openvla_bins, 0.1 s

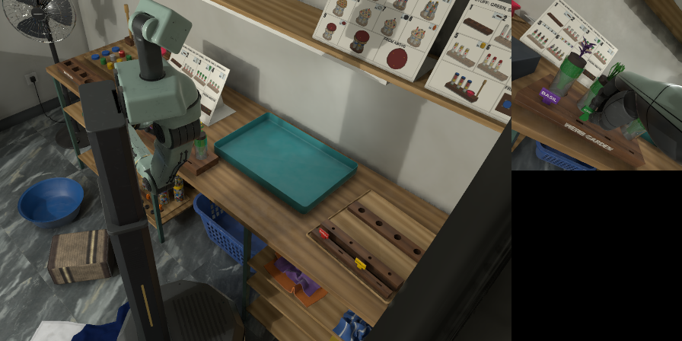R -440 -174 2079, 22 53 82, 68 -68 26, 0, tips 20 46 149, 31 65 150, 8 65 150, -13 51 67. Base. Camera 1400, 3 -74 -68

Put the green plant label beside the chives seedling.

128 129 129 128 127 128 0 128 128 128 128 128 128 128 128 128 128 128 128 128 128 128
